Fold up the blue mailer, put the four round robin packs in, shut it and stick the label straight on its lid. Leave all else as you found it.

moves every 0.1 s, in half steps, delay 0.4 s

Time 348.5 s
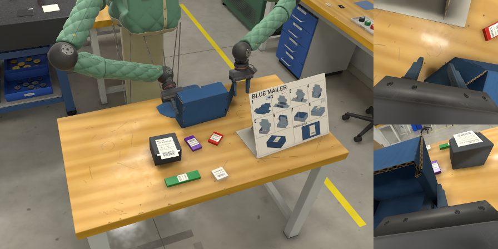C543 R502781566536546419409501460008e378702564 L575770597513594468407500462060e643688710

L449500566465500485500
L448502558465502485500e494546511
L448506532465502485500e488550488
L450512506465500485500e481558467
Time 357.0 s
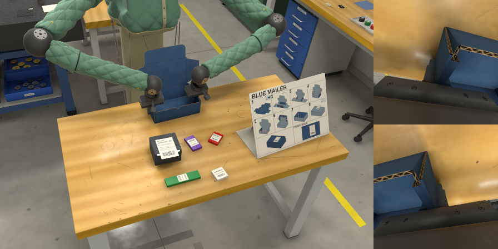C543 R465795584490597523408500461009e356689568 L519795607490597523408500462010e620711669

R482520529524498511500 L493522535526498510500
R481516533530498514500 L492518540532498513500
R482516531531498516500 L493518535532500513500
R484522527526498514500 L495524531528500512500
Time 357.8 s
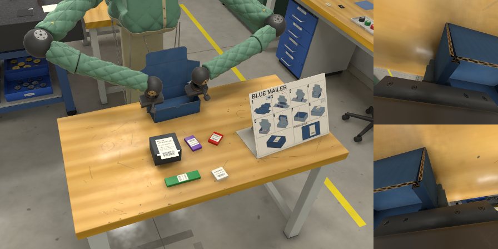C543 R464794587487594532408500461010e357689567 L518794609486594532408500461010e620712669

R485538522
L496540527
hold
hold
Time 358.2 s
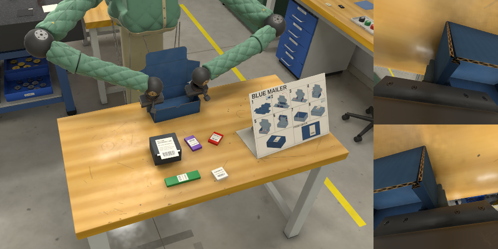C543 R464794587486594532408500461009e357689567 L518794610486594532408500461010e620712669

hold
R485538522520500509500
R485536522 L496538527
R487522522518500509500 L496524525
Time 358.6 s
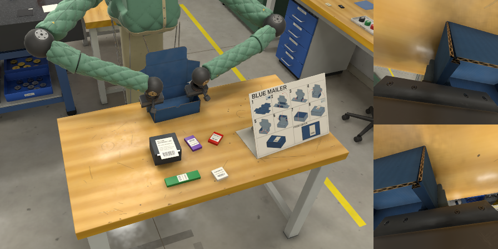C543 R464794587486594532408500461009e357689567 L518794609486594532408500461010e620712669

R489504520516500510540 L495506523517500507540
R489500518515500508540 L495500521515500506540
R492502515513500506540 L497502519515500506540
R492506513511500506540 L498506514513500504540
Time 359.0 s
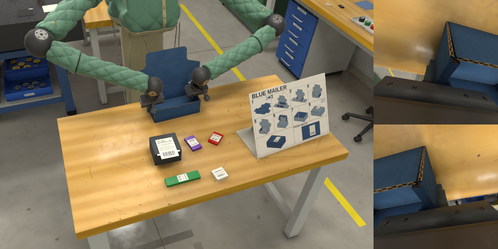C543 R464794587486594532408500461009e357690567 L518794610486594532408500461010e620712669

R494506511509500505524 L498508512511500504538
hold
L499508508507498503500
R497490505502500502500 L501490506502498502500
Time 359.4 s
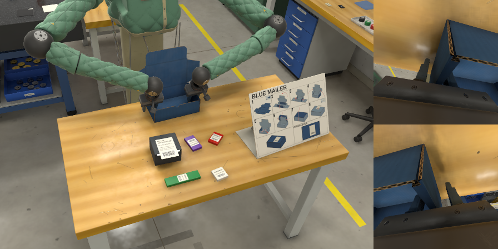C543 R463792588484592536408499461076e356689568 L517792611485592536408500461060e620712670

R498464502500500500500e502482498 L503466506500500500500e503480495
R502434500496502499500 L502436500496500499500
R503414495491502497500 L503414495491500495500
R499414478487500496500 L518414485489500494500
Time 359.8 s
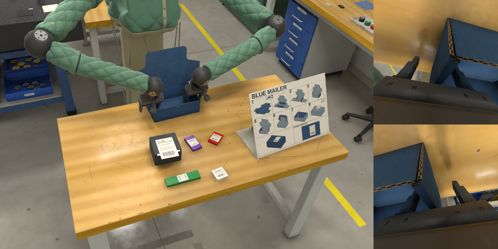C543 R462791588484592536408499461080e356689568 L517791611484592536408500461080e620712670

R498422458485500494500e483456505 L532420473485500494500
R498438450487500494500 L538438468485500494500
R499456456489500496500 L534458471489500496500
R497476470491500497500 L525476480493500497500
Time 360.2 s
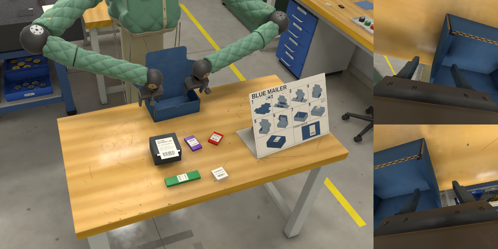C543 R463778587486594532408499461080e351680569 L518778610487594532408500461080e623703670

R500488486 L513488492
R500496498 L504496501
hold
hold
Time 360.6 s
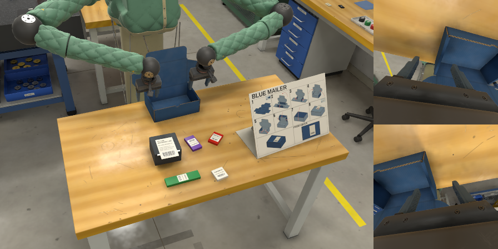C543 R462766577490597523408499461080e347674570 L526766604490597523408500461080e626696672

hold
hold
L500500502
L503502504
R503498504
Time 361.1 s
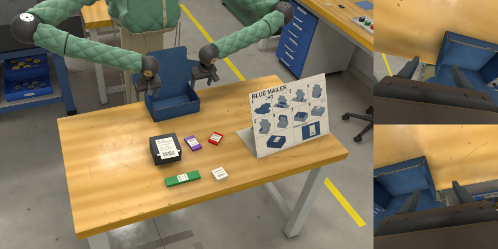C543 R462765576490597522408499461080e347673570 L527765603491597523408500461080e626695673

hold
hold
R504498499 L500498500
R521500481496498499500 L499500492498510500500
R542504457493498497500 L497502480496522503503
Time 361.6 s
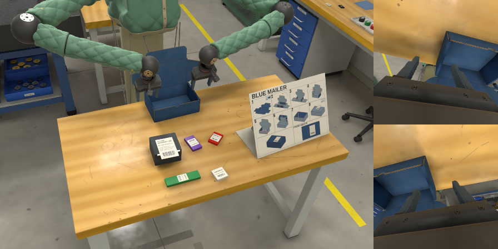C543 R462765576490597522408499461080e347673570 L527766603491597523408500461080e627696673

R561506438491498495500e565506474 L494502471497530505500
R570506429489498496500e573504473 L495502466497534505504
R574504426489498496500e577506476 L493502467496536503500e476498463
R575504424489498494497e580510478 L493502467496538503500e474496461
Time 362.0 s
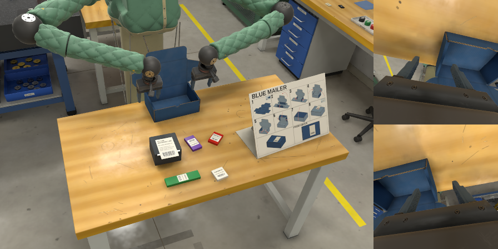C543 R467765571491598520408499461080e352674568 L526766601492597522405499469080e625696671

R573504424487498494497e580512480 L493500467496538503500e484500474
R574504426487498494500e580514482 L493500467497536505500e475504467
R575504424487498494500e584516483 L495500464497538505500e485504478
R575502422487498494500e585518487 L497500464496538503504e475500467
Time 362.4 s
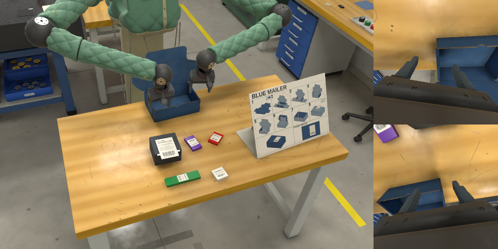C543 R483767554494599513409500459080e366674564 L525767593495597522400496496084e621695664

R577504421489498494500e587520489 L497502466496538503500
R575504424489498494500e588522491 L499502466496536503500e483504478
R573502424487498494500e590522494 L501502467494536503500e478504475
R573502424487496496500e591524498 L501502469496536503500
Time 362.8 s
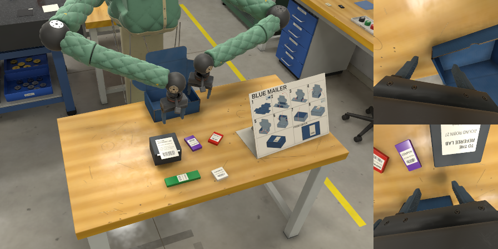C543 R501769536498600504409500458077e381675561 L524768584498598521404493527084e617694659

R574504426487496494500e597528499 L501500469497538505500
R575504424487498494500e602532503 L505500467497538505500
R571504422487498494500e600534507 L507502469496536503500
R573502422487498494500e605532512 L507500469494536503503
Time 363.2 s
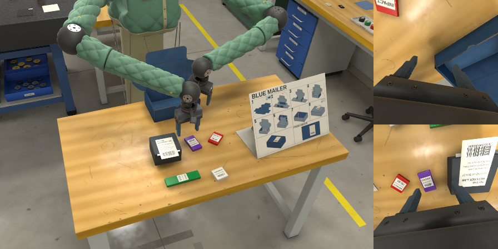C543 R515770521501600497410500456077e398678560 L524768578501598518413492549088e613693654

R573500422487498494500e612536517 L507500469494538503500
R572502426489498494500e621542522 L510502470497536505500
R565500433489498494500 L510500470497538505500
R551500448489498496500 L514500470496538503500
